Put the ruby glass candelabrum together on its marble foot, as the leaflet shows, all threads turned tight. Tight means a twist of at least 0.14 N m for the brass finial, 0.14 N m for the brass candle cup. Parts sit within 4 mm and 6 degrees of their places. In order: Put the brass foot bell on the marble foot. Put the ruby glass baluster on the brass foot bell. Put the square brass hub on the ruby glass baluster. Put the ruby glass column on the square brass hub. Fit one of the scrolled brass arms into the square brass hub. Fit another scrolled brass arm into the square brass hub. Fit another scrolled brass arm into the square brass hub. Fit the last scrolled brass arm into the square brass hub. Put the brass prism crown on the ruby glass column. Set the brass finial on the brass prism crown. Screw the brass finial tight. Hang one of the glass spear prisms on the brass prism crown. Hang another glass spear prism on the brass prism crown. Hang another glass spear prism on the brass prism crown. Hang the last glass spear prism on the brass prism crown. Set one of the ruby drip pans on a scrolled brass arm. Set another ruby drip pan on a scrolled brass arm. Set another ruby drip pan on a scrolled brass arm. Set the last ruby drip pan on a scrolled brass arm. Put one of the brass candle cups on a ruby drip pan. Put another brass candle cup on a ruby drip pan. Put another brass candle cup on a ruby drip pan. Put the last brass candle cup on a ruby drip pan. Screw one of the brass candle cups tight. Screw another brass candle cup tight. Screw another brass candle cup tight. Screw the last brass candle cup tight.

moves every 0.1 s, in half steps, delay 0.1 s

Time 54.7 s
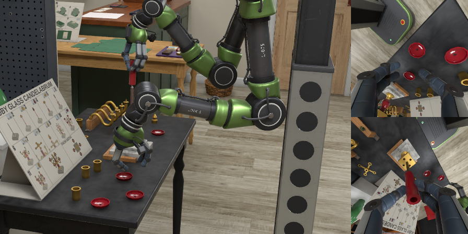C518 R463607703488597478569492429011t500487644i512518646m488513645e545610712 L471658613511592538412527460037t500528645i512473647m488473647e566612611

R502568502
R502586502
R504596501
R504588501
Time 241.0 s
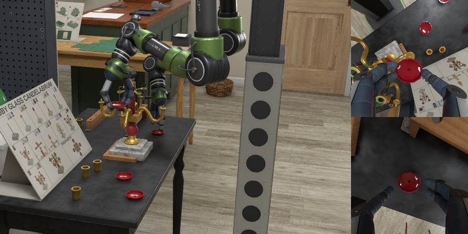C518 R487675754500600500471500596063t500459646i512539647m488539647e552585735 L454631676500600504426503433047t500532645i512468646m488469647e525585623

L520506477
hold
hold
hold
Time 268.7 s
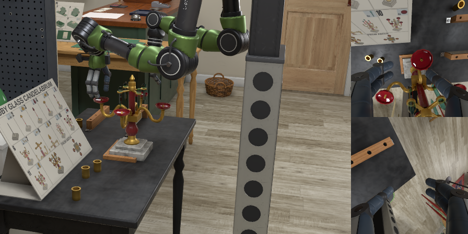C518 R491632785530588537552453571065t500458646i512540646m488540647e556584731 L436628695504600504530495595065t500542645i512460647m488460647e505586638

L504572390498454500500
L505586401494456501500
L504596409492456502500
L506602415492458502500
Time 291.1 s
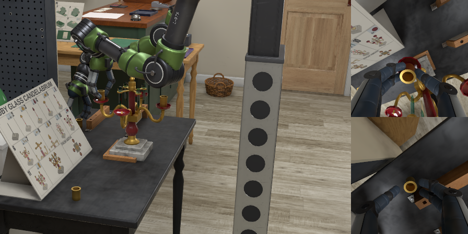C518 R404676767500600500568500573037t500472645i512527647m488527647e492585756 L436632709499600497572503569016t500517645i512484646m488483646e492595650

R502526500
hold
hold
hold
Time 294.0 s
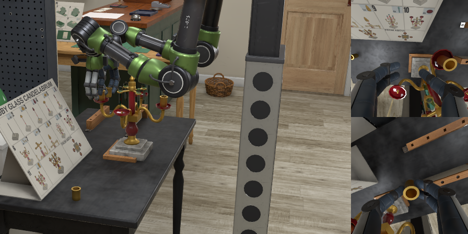C518 R442638748498600497548503588016t500484644i512517646m488517646e533599743 L434628682502600499516500599037t500528645i512473646m488473646e507599636

R616430439497480497500 L491554369495428503500
R619438437498478498500 L491556369495428503500
R620452432498478498500 L491560369495430503500
R618472433498478500500 L489560369495430503500
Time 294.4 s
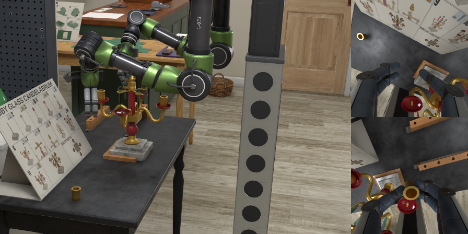C518 R461627738499600496537504593016t500484644i512517646m488517646e548599739 L432637661502600498475502597037t500528645i512473646m488473646e519599633

R605492438500482500500 L490562371495430503500
R583506451500484502500 L490562371497430503500
R556508467 L492562373497430503500
R529506483 L492564373497430503500
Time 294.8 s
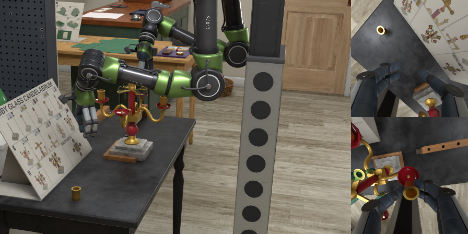C518 R476626729498600496528504596016t500484644i512517646m488517646e563596738 L430647639502600498439503579037t500528645i512473646m488473646e525598634

L491568375497428505500
L491572377499428504500
Rt500513495 L493578385501428504500
R502500500 L496582398501430504500
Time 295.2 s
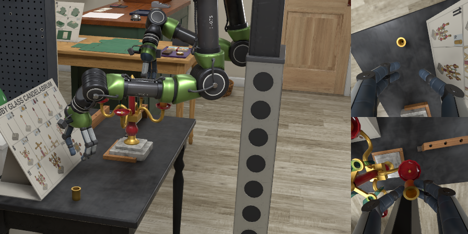C518 R477627728498600496528504596016t500484644i512517646m488517646e565595738 L429658619501600499412502548037t500528645i512473646m488473646e526598637

L497580423501442504500
L498572453500462502500
L499552478500480502500
L501530494
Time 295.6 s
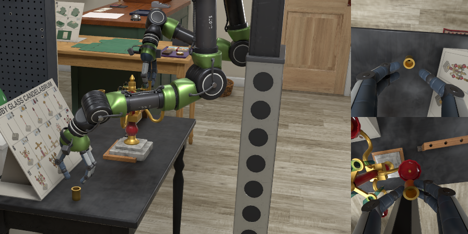C518 R477627728498600496528504596016t500483644i512517646m488517646e565595738 L428671609500600501403500523037t500528645i512473646m488473646e524599637

hold
hold
hold
hold
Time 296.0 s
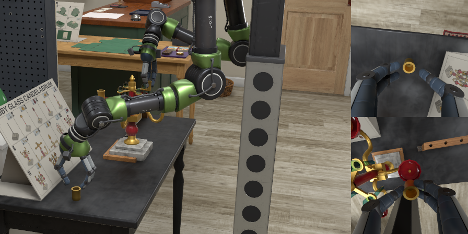C518 R477627728498600496528504596016t500483644i512517646m488517646e565595738 L428672609500600500402500522037t500528645i512473646m488473646e524599637

R489504505504500499500
R475510508506500501500
R465514510508500500500
R463512510506500501500
R475508508
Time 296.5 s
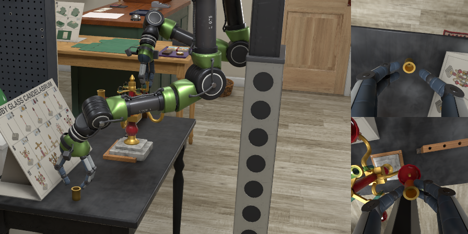C518 R473629729499600499528501596016t500483644i512517646m488517646e560597739 L428672609500600500402500522037t500528645i512473646m488473646e524599637

R486502503502500502500
R498500500
hold
hold
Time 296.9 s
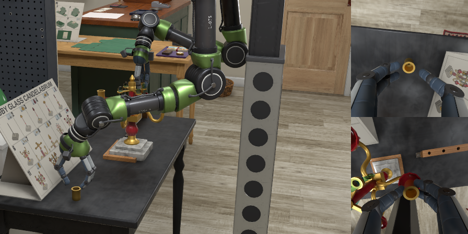C518 R470629730498600501528500596016t500483644i512517646m488517646e559597740 L428672609500600500402500522037t500528645i512473646m488473646e524599637

hold
hold
R502502502
R502504502
R502508502
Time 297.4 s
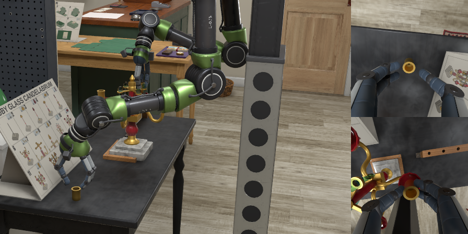C518 R470630730498600501528500596016t500483644i512517646m488517646e559597739 L428672609500600500402500522037t500528645i512473646m488473646e524599637

R502508500
R502510500
R502512500
R504510499500502498500
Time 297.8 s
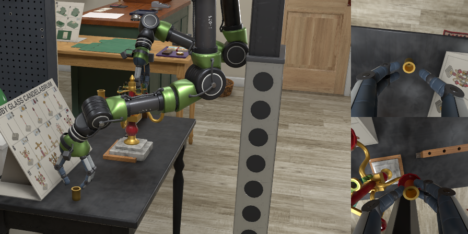C518 R470631730498600501528500596016t500484644i512517646m488517646e559597739 L428672609500600500402500522037t500528645i512473646m488473646e524599637

R502506500500506498500
R502502500500516498500
R500502500500530500500
R502502500500550498500
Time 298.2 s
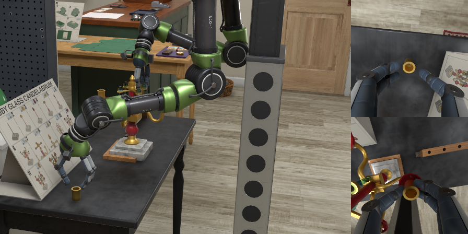C518 R470632730499600501535500594016t500483644i512517646m488517646e560597739 L428672609500600500402500522037t500528645i512473646m488473646e524599637

R500502500500568498500
R500502502499578496500
R500502502498584498500
R500502502498584498500
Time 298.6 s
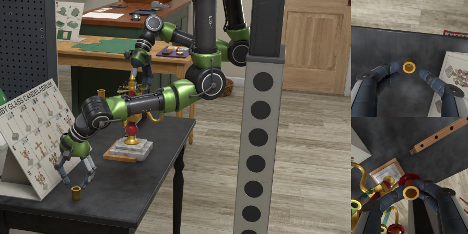C518 R470632730502600500569499573016t500483644i512517646m488517646e565595740 L428672609500600500402500522037t500528645i512473646m488473646e524599637

R500500502498582498500
R498498502500572498500
R498498502500560500500
R500498500500538500500
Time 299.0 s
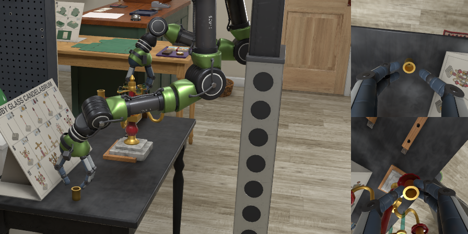C518 R470632730503600498593498537016t500483644i512516646m488517646e569594743 L428672609500600500402500522037t500528645i512473646m488473646e524599637

hold
hold
hold
hold
hold
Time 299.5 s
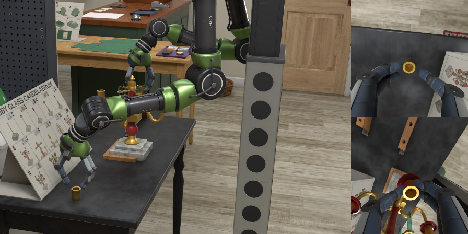C518 R470632730503600498595498530016t500483645i512516646m488516646e569594744 L428672609500600500402500522037t500528645i512473646m488473646e524599637

Rt500513496i500487495m500486494
R502500502
hold
hold
R502500502
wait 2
L500516500
L498532498498500500500
L498544498
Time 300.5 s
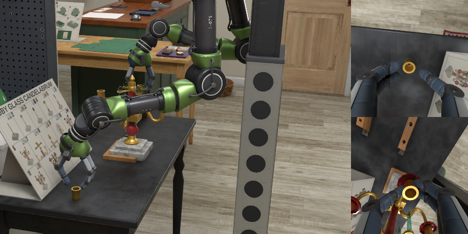C518 R470632730502600498595498530016t500483645i512516646m488516646e569594744 L428673609500600500402500522037t500528645i512473646m488473646e523599636

L500542500
L502528500
hold
L500502500
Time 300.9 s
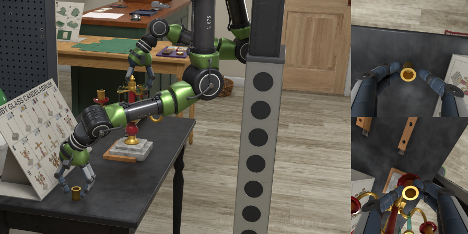C518 R470632730503600498595498530016t500483645i512516646m488516646e569594744 L428680609500600500402500522037t500528645i512473646m488473646e522599636

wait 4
L502498502
hold
hold
Rt500507498i500494498m500493498 Lt500493500i500508500m500507500
Rt500501500i500499500m500499500 Lt500489500i500512500m500511500
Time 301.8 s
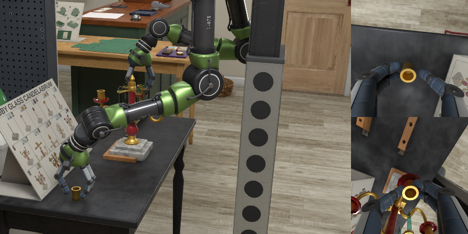C518 R470632730503600498595498530016t500482645i512516646m488516646e569594744 L428680609500600500402500522037t500528645i512473646m488473646e522599636

Rt500499500i500502500m500502500 Lt500489500i500512500m500511500
Rt500497500i500503500m500503500 Lt500499500i500502500m500501500
Rt500496500i500504500m500504500 Lt500494498i500505498m500505499
Rt500492500i500508500m500508500 Lt500487495i500510496m500509497
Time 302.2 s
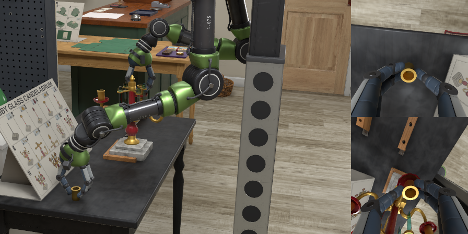C518 R470632730503600498595498530021t500480645i512518646m488519646e569594744 L428680609500600500402500522021t500520645i512482647m488481646e522599636

Rt500493500 Lt500484493i500513495m500512495
Lt500486494m500511496
Lt500486494i500513495m500512495
Lt500487495
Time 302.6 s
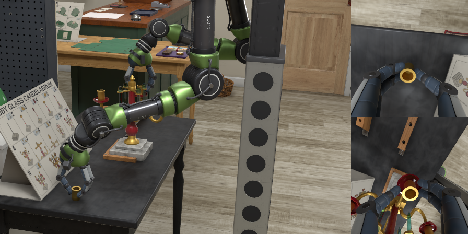C518 R470632731503600498595498530036t500473645i512526646m488526646e569594744 L428680609500600500402500522016t500516644i512483646m488483646e522599636

Ri500501500 L502486500500502500500
L502466502498506500500
R502498500 L501446506492522502500
L505440515484544503500
